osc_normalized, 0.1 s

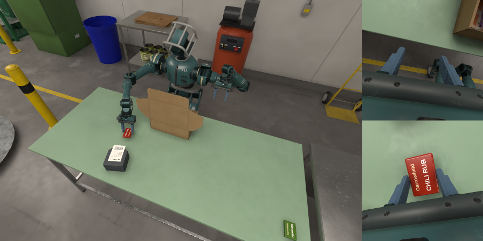R 697 -147 859, 38 10 -92, 24 -97 0, 54. L 277 396 1011, 37 1 -93, 0 -100 -1, 70. Base. Camera 1320 473 1857, -64 -23 -74, -36 93 2

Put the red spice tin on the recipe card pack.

[-0.049, -0.095, 0.071, 0.000, 0.000, 0.000, 0.19, 0.000, 0.000, 0.000, 0.000, 0.000, 0.000, -0.27, 0.000, 0.000, 0.000]
